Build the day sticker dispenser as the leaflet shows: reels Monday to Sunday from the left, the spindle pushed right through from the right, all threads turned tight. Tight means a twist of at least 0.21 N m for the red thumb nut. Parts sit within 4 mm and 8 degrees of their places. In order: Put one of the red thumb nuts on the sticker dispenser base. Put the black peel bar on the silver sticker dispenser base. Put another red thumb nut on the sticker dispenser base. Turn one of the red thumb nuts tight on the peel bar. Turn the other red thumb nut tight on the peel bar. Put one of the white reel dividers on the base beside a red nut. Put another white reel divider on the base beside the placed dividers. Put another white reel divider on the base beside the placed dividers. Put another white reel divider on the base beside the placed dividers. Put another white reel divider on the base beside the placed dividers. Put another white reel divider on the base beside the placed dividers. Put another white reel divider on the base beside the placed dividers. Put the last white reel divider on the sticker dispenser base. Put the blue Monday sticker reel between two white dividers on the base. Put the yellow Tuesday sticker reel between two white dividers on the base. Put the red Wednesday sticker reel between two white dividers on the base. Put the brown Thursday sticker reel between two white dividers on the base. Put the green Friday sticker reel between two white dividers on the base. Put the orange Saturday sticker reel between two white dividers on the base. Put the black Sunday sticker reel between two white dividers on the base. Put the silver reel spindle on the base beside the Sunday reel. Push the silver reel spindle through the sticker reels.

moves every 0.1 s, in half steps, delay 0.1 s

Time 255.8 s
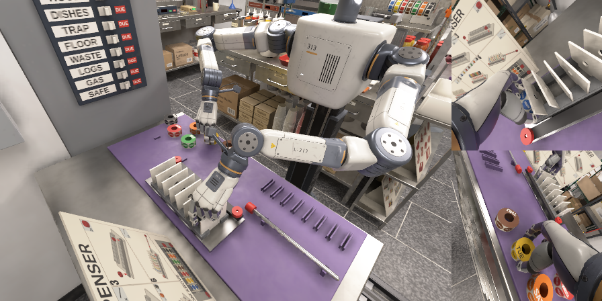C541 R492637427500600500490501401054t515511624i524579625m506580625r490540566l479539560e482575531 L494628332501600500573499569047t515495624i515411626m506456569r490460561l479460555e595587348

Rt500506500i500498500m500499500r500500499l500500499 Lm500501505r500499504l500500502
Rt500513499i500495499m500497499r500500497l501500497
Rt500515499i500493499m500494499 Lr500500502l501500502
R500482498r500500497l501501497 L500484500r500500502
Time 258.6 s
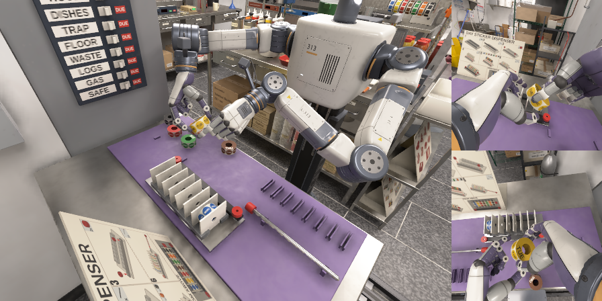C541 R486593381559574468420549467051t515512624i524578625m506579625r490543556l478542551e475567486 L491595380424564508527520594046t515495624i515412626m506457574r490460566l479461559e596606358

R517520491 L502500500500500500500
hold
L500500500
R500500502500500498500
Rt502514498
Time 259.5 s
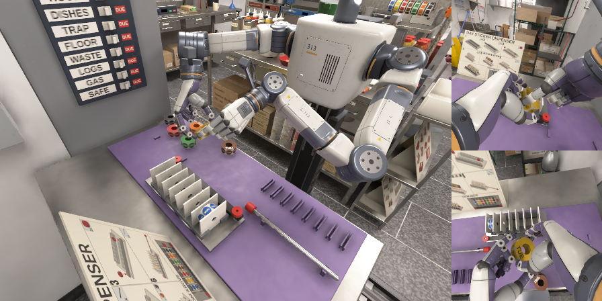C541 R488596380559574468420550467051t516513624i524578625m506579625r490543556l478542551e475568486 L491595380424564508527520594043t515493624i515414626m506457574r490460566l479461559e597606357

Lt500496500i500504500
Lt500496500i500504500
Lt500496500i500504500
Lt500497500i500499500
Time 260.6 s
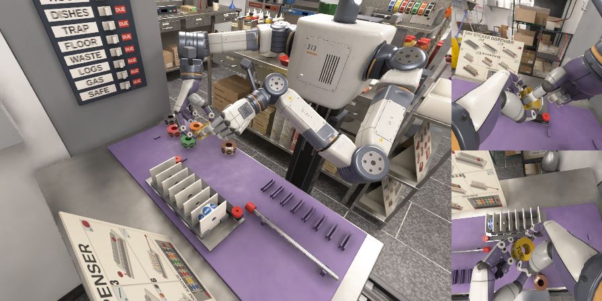C541 R488596380559574468420550467051t516512624i524578625m506579625r490543556l478542551e475568486 L491596380423564509528521594034t515486624i515419626m506457571r490460562l479461556e598606357

Rt500498500i500502500m500502500 Lm500500497r500500497l500500498
Rt500496500i500504500m500504500 Lm500500497r500500497l500500498
Rt500491500i500512500m500511500r500499502l500499501
Rt500491500r501497503l501497503 Lt501486499m500500497r499499498l500499498
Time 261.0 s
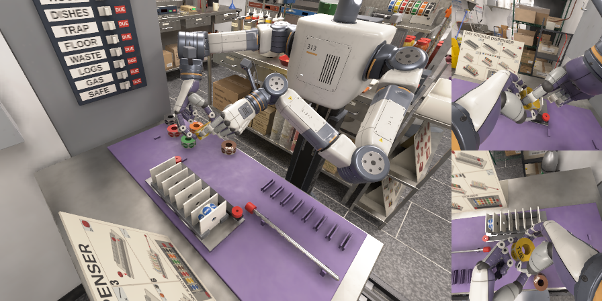C541 R488596380559574468420550467058t516509624i524581625m506582626r490543556l478542551e475568486 L491596380423564509528521594034t515487624i515420625m506456567r491460559l479460554e598606357

Rt500495500i500507500r500499505l501498505
Rt499499500r500499503
R489488506r499501505l500500502 Lm500499498r500499499l500499498
R470466516r500499505l500501503e497476515
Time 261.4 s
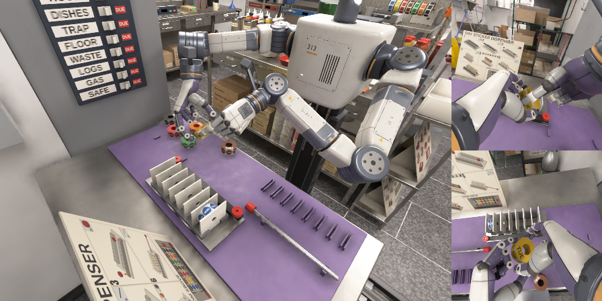C541 R488596380559574468420550467073t515502624i524590625m506591626r490541561l479539555e475568486 L491596380423564509528521594034t515487624i515420625m506456565r490459558l479459552e598606357

R455458531499494506500t500501500r500499505e495472527 L499500492499502496500
R450472548498482513500l500500503 L498502478496506487500t502486498m500499499r500499499
R453496555499472518500 L495506460492510477500
R461518554498468521500 L492508447490514469500
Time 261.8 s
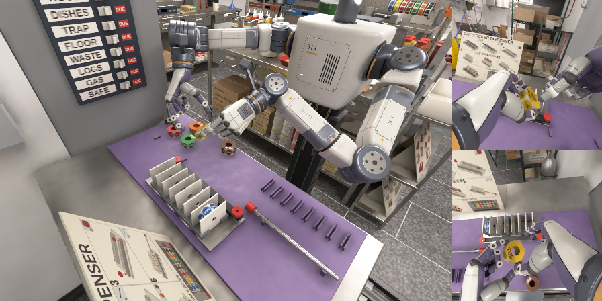C541 R479589388557577472420545460072t515503624i524590625m506591626r490540566l478540559e474565493 L491596377427568510532521593034t515487624i515420625m506455563r490458557l478458551e598603355

R471532550498468523500 L493510440490516465500e506450466
R474536549498468523500 L493508440490516465500e501446469
R476532549498466521500 L493508440490516465500
R477534551498466521500 L493508442490516465500
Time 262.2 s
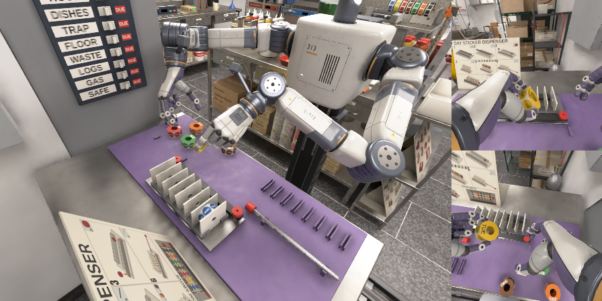C541 R473596398550585483425532442072t515503624i524590625m506591626r490540566l478539559e474567503 L490599366446584511546518587035t516487624i515420625m506455563r490458556l478458551e598593349

R475534551498468521500 L493510442488516466500
R474536549498468523500 L492510443488516466500
R476534549498468523500 L492510443488516468500
R476534549498466523500 L492510443490516467500
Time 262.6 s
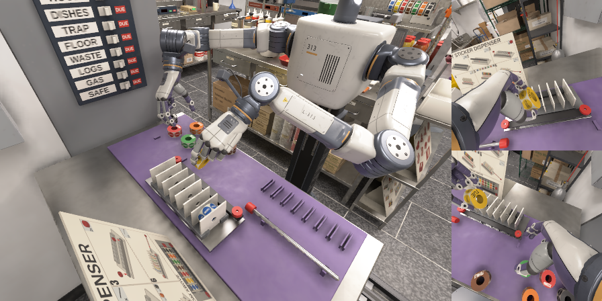C541 R468603409539592492436521426072t515503624i524590625m506591626r490540566l478539559e476570513 L490601354469595509559512580035t516487624i515420625m506455563r490458556l478458551e595585347

R476534549498468521500 L492514445490516465500
R477536551498468521500 L492516445488516466500
R477536551498468521500 L493524452489512472500
R475534551496466523500 L496532468492508481500
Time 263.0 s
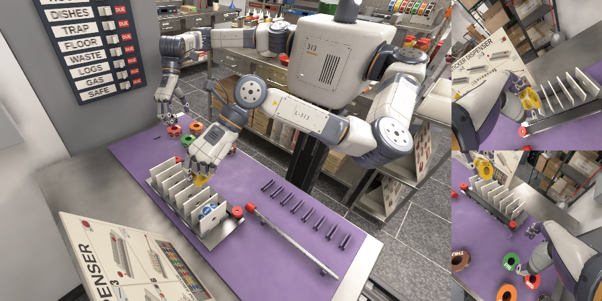C541 R462610419526596498452511413072t515503624i524590625m506591626r490540566l478539559e478571523 L489605342492600504569503572035t516487624i515420625m506455563r490458556l478458551e590578349

R477534551498466523500 L499532482496506489500
R477536553498466523500 L498520490
R477538551498468521500 L499508496
R477540551498468521500
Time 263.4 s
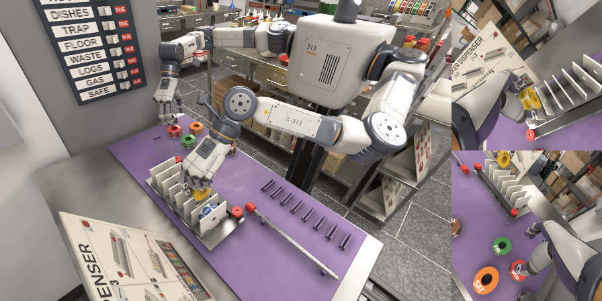C541 R457617429511599501473504404072t515503624i524590625m506591626r490540566l478539559e482572532 L489610339500600501572499570035t516487624i515420625m506455563r490458556l478458551e588579350

R480546544497474519500
R485552531498480513500
R493546518499488506500e506500511
R497524507
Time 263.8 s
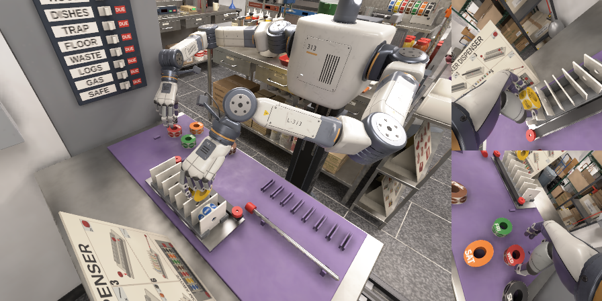C541 R453627437500600500489500401072t515503624i524590625m506591626r490540566l478539559e484572536 L489610339500600501572500570035t516487624i515420625m506455563r490458556l478458551e589579350

R498506502500500502500
Lt500486499r500499499
hold
R500502500 L500500500
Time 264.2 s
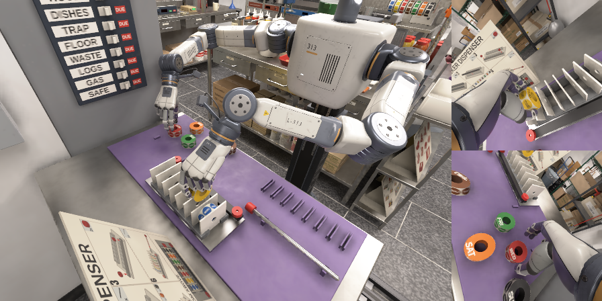C541 R453628437499600500490500401072t515503624i524590625m506591626r490540566l478539559e484572537 L489610339500600501572500570035t516487624i515420625m506455563r490458556l478458551e589578350

R502518500 L500504498500500498500
R504534499500500498500 L502508498
R504544499 L502508500
R500538500 L500508500
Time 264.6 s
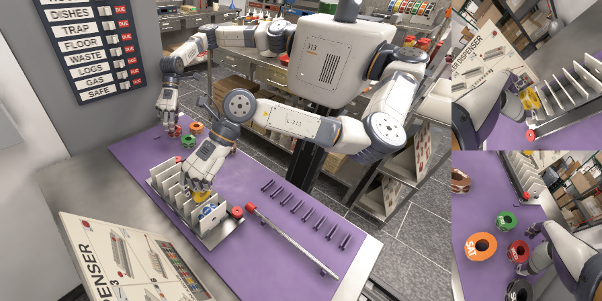C541 R453633437500600500490500401072t515503624i524590625m506591626r490540566l478539559e484573536 L489611338500600501572499570035t515487625i515420625m506455563r490457556l478458550e589579350

R500526502 L500508500
L500512500
L500518500
L500526500
